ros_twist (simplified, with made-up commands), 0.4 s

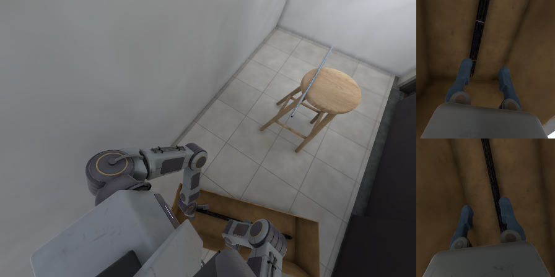R 241 -230 139, 46 -27 -85, -78 -58 -24, 48. L 69 16 138, -8 -31 -95, -78 -57 25, 48. Base. Camera 195 44 1027, 23 28 -93, 78 -63 0

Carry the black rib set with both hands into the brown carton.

right_twist: {linear: {x: 0.000, y: -0.001, z: 0.173}, angular: {x: 0.00, y: 0.00, z: 0.00}}
right_gripper: {position: 0.048}
left_twist: {linear: {x: 0.002, y: 0.001, z: 0.169}, angular: {x: 0.00, y: 0.00, z: 0.00}}
left_gripper: {position: 0.048}
cmd_vel: {linear: {x: 0.000, y: 0.000}, angular: {z: 0.000}}
